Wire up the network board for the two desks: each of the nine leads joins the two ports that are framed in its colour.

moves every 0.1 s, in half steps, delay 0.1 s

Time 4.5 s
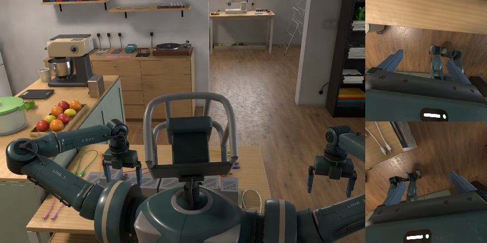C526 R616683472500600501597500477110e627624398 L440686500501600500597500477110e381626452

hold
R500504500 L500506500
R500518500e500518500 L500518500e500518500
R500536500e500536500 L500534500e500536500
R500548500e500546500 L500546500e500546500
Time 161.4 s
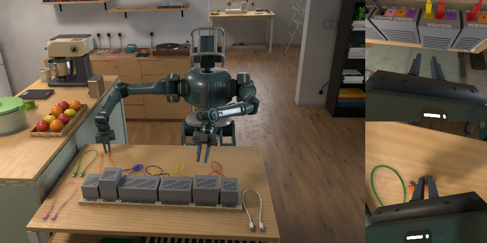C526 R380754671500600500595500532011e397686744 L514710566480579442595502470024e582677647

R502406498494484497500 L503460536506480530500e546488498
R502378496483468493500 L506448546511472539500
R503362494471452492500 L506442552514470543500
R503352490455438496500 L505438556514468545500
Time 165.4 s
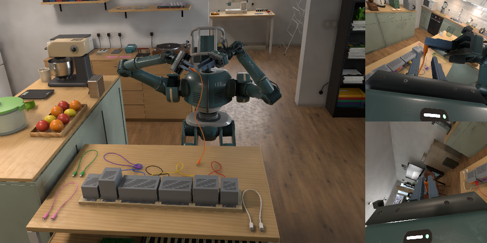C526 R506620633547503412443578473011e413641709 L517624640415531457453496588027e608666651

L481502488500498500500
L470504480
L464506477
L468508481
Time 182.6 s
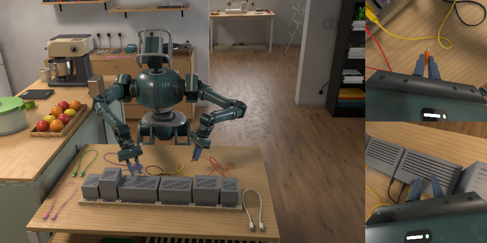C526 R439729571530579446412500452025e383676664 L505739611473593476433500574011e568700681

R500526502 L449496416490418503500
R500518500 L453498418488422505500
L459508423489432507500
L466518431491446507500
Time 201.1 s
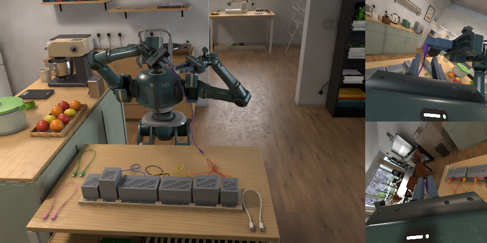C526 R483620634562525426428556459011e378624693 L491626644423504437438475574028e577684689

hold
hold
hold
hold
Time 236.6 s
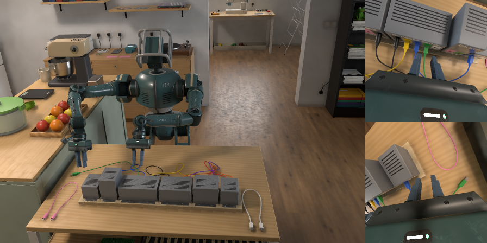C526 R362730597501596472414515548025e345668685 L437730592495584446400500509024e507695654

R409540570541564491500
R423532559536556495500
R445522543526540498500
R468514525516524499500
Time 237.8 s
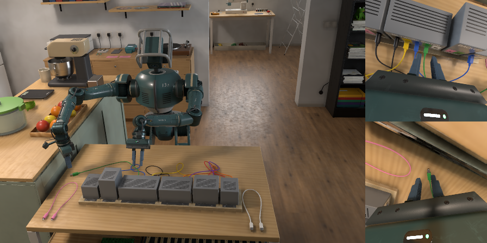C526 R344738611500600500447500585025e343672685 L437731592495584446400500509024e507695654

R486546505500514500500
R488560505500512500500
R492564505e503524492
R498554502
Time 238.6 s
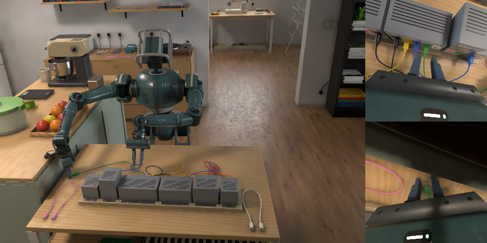C526 R341755612500600500454500589025e344679684 L437730592495584446400500509024e507695654

hold
R500506500500500500475
hold
hold
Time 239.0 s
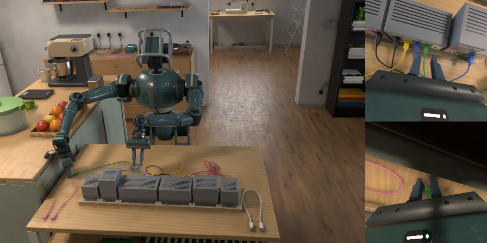C526 R341755612499600500454500589011e344679684 L437730592495584446400500509024e507695654

hold
hold
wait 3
R500500500 L512500501
R500494500 L527500506
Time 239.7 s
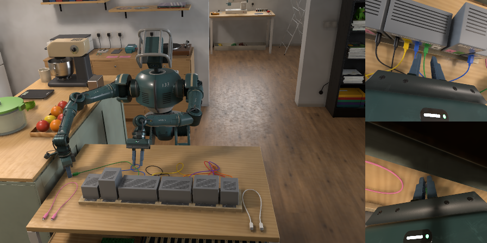C526 R341755612499600500454500589007e344679684 L437730592495584446400500509024e508695654

R500482500 L553500512
R502470500 L578498518
R502462500 L602496522
R504460502 L619496526
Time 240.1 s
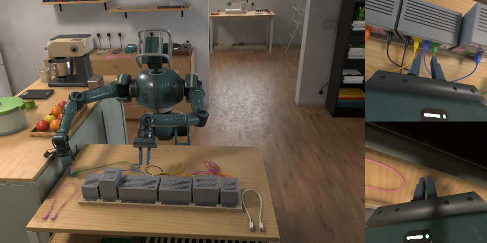C526 R342751612500600500454500589007e343677685 L450730595494584446400499509024e524697655

R521466510 L625496530e619502532
R544472518500502500500 L625496528e616494541
R575482534502504500500e488466521 L608498525
R600490546502506498500 L592498520502500498500
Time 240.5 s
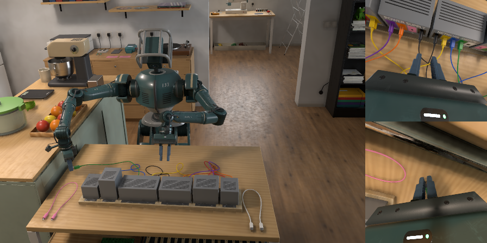C526 R348744615499600500455500589007e341671689 L476729600494584446400499509024e548697664

R619498554502506498500 L563498515
R627502560502506500500 L539498509
R630502561500506500500e510474497 L516500503
R630500561500506498500e521472486 L506500500
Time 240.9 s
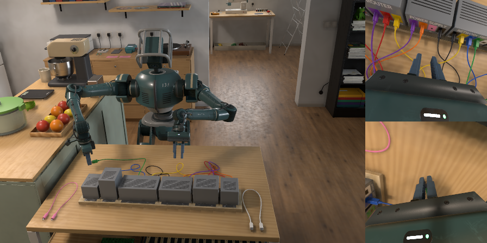C526 R373744626499600500459500591007e340666690 L488728603495584446400500510024e556697668

R630502561502508498500
R630502561502508500500
R630502561502506500500
R627502560502506498500e559484457
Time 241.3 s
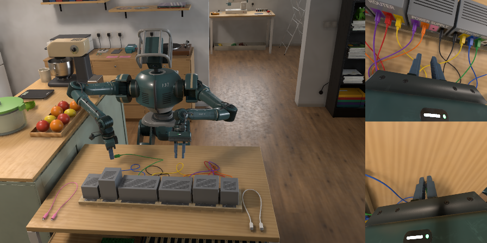C526 R400745640499600500463500593007e348662684 L488729603495584446400500509024e556697668

R611508551502506498500e561486459
R588514541500506500500
R559524529
R533532515
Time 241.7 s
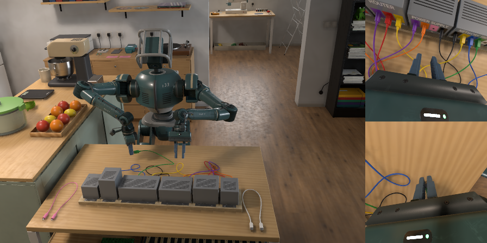C526 R422747650499600500467500594007e360661676 L488728603495584446400500509024e556697668

R512534505
R502532502
R500522500
R500514500
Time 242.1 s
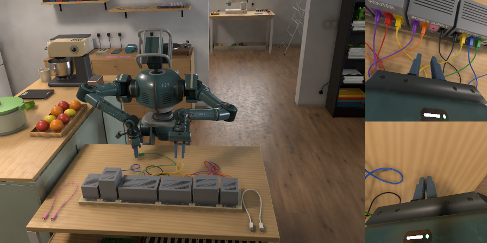C526 R425754651500600500467500594007e362664674 L488728603495584446400500509024e556697668

hold
R500504500
hold
hold
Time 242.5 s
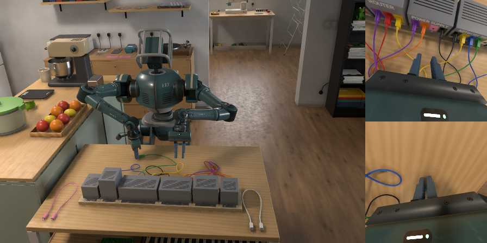C526 R425755651500600500467500594007e363665673 L488728603495584446400500509024e556697668

hold
R500500500500500500515
hold
hold
hold
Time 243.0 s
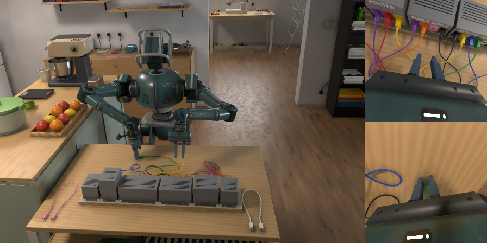C526 R425755651500600500467500594022e363665673 L488729603495584446400500509024e556697668

R500496500 L494502504502504498500
R500488500 L481504514504510496500
R496476500 L458508532509518489500
R494462500 L432512552517530483500
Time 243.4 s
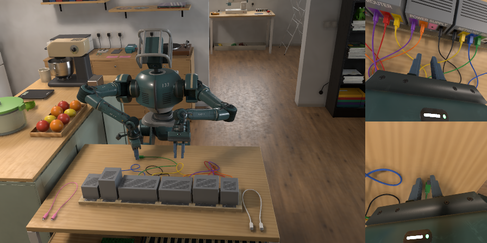C526 R425754651499600500467500594022e362664674 L486729605494585448401502514024e553697667

R480450500500500500503 L407516568520542478500
R456444504e455468538 L392520581524550474500
R426446506e434470556 L385522588526556474500
R400450506e416482573 L383520588528558478500
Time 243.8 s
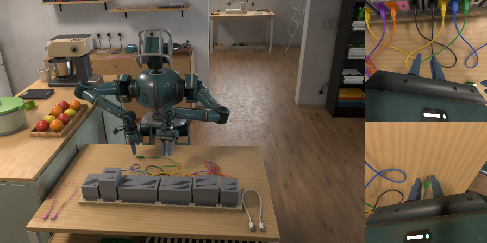C526 R418743651500600500467500594025e353658682 L465733620495593464412513546024e536696658

R384454508e411494586 L383520588529558482500
R376456510500500500500e414502595 L383518588529558484500
R380460510e426510595 L391516583527556488500
R394464509e439526583 L400516575523552492500
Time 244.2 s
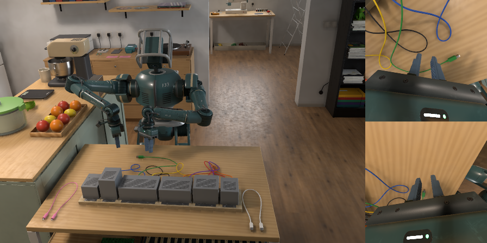C526 R393733654500600500468500595025e335658701 L440737639498599486442510581024e512696654

R418472507e455534562 L421514559520540494500
R444482503 L447508539514526497500
R468492501 L474504520508514499500
L491502509502506500500
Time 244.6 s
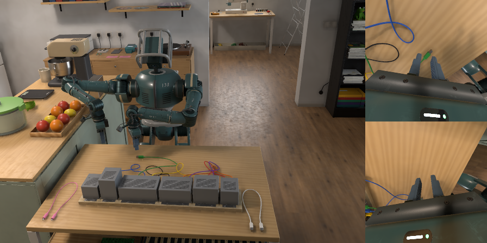C526 R378728655500600500468500595025e328663711 L425739650500600500466500594024e499696655

L498500502500502500500
R500500500
hold
hold
L500502502500514500500
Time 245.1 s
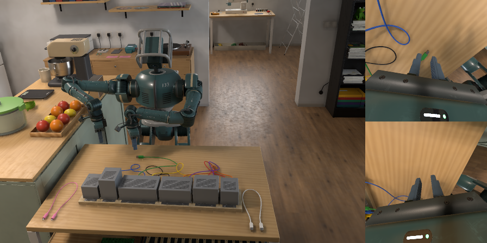C526 R377727655500600500468500595025e328663711 L424739651500600500467500595024e499696655

L500506506500530500500
L501514512500546500500
L501522514500554500500
L501538510500542500500
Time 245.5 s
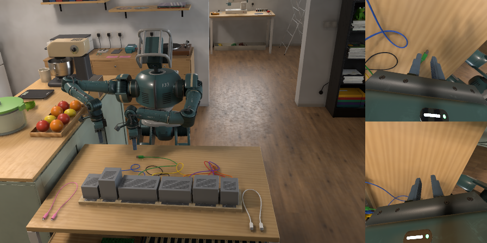C526 R377727655500600500468500595025e328663711 L424741653500600500492500600024e499697655

L500550504500522500500
L500558502500508500500
L500554500
L500544500
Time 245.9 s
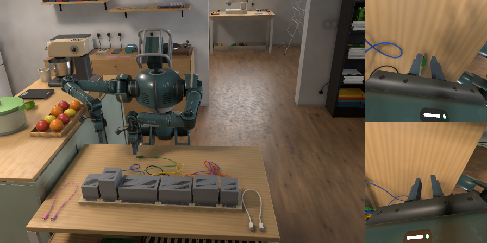C526 R377727655500600500468500595025e328663711 L425752654500600500507500600024e500703657

L500528498500500500475
L500512500e500500500
Le500494498
hold
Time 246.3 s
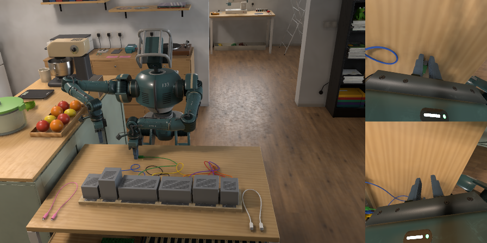C526 R377727655500600500468500595025e328663711 L425757654500600500508500600007e500704657

L500500500
hold
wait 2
R504498498498496498500 L500494500
R510498495494492495503 L500484500
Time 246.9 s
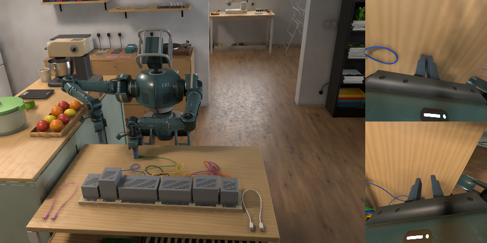C526 R377727655500600500467500594025e328663711 L425757654500600500507500600006e500703657

R519496492489486491500 L500468500
R529494488485478487500 L500456500500498500500
R537490483481470484500 L500448494500490504500
R543488482476466480500 L501448488501478510500
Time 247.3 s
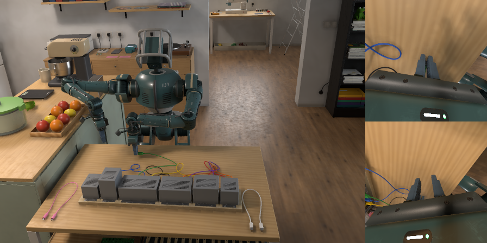C526 R383726652510599490453513587028e327665713 L424748653499600500504500600006e500700656

R545488482474466480500 L500456476503460518500
R547486482474466480500 L499464466506444526500
R547486480472466482500 L501472460509434531500
R545486480468466483500 L500476456511428533500
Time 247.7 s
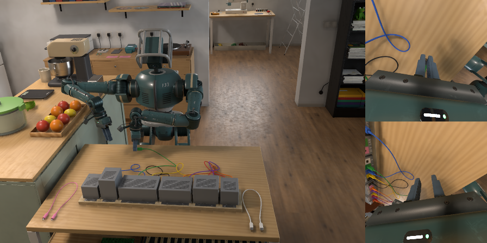C526 R393723648528593477436536568028e325668715 L425740647482598500468494594006e508701655

R545486482467468485500e495508510 L500476454517426535500e551522506
R545486482467470487500 L500476454521428536500
R545486482467470487500 L500476454527430536500
R545486482465470487500 L500476454531430536500
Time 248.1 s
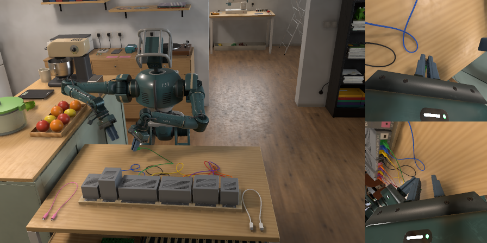C526 R403720645544582464428556540028e324670717 L425735637457590498429468563006e518707657

R543484482463472489500 L500474454535434537500
R543484482461474489500 L502474456537438537500
R545488480465478491500 L502478458537444533500
R543494480469482493500 L501480464532454527500
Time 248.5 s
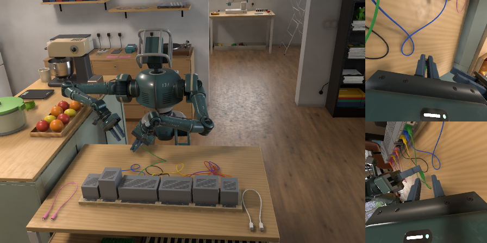C526 R412717641558567454427568509028e324673716 L425730627437577496423438514006e523714661

R539502481477486494500 L500486476524468520500
R533508483484490495500 L501490486513482513500
R521510486e510496477 L500496494507492507500
R513510491498498500500
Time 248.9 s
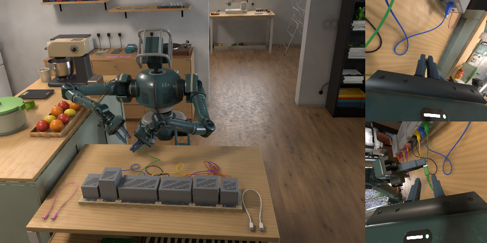C526 R419719637564559451430571494028e326673711 L425728623429571494430429494006e524717662

hold
R502502498 L500500500
hold
hold
hold
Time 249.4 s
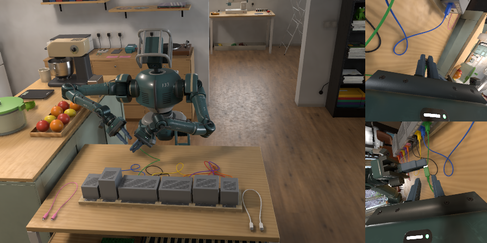C526 R420719636564560451429570494028e327673709 L425728623429570494430429494006e524717662

R505508494
R513518485498500500500
R522528476
R528530472498500500500
R524524476
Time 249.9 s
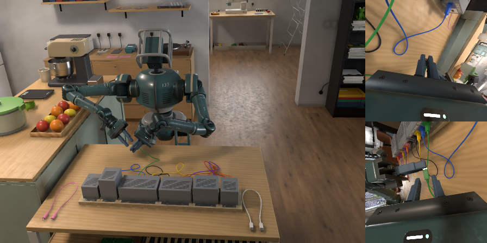C526 R424724633564559451429570493028e330674702 L425728623429570494430429494006e524717662

R515516487
R508508495
hold
hold
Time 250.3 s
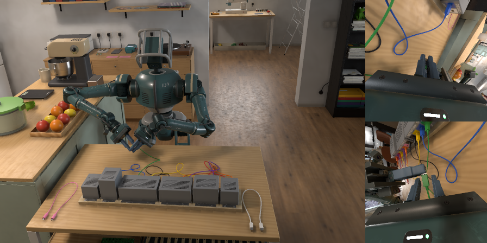C526 R427727630564559450429570493028e332675699 L425728624429570494430429494006e524717662

hold
R500500500500500500472
hold
hold
hold
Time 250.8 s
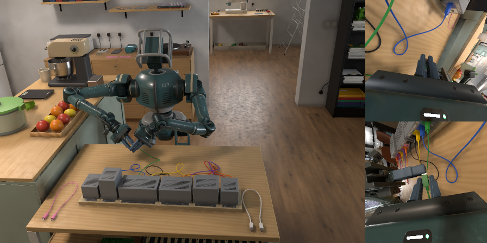C526 R427726630564559450429570492014e332675699 L425728623429570494430429494006e524717662

hold
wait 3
L500498500500500500518
hold
hold
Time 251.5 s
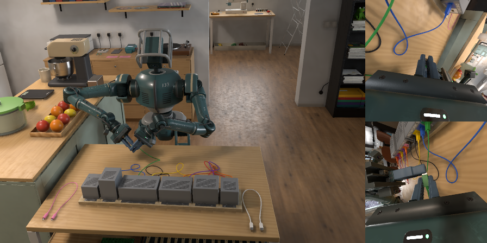C526 R427727630564559450429570493013e332675699 L425728623429570494430429494012e524717662

hold
R500498500
hold
L502500498
L506496498
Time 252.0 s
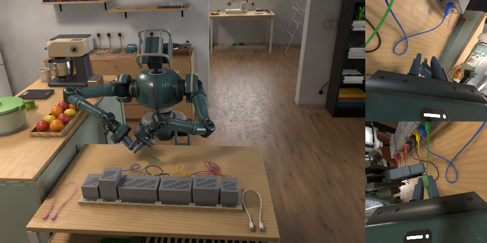C526 R427726630564559450429570493013e332675699 L425728623429570494430429494024e524717662

R498502494500500504500 L513488493
R491506483501502512500 L521480486
R481514463500506526500 L528478476496500496500
R467522443501510542500e537466457 L533480461491500491500
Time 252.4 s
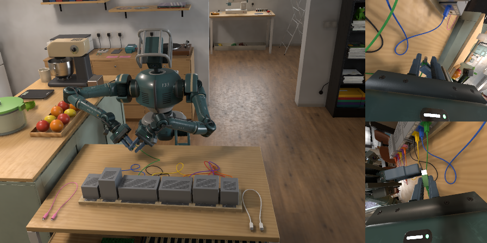C526 R425727627559563450425566494013e334673697 L429725621429571494430429494024e526714661

R455530423503514556500e553458441 L535486439479502484500
R444534408503516566500e576456427 L537498413464502473500
R444538404505516566500 L539508388451504462500
R449538412507514560500 L540512372444506452500e474442478
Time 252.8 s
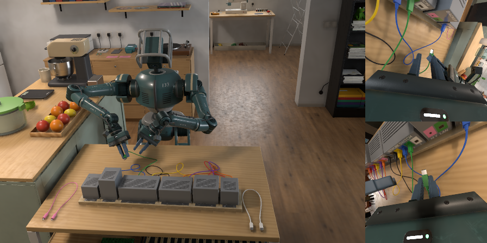C526 R415733610523581447404529503013e348665682 L436723606441578480420441508024e525706658

R460542427506510546500 L539516366443506447500e462442479
R473542442502506528500 L539516368447506446500
R485536461501504514500 L533520391456506451500
R492526479 L525528420467504463500
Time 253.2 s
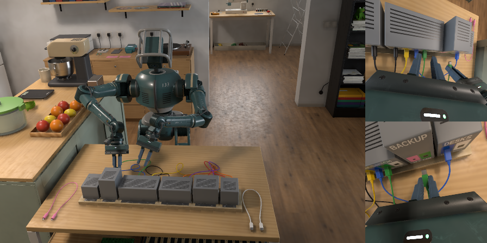C526 R408741595496586449401501511013e361667673 L445726579470582451406482528024e516696654

R499514490 L516536451480502478500
R500508496 L506540475491500489500
L500534494496500496500
L498524500
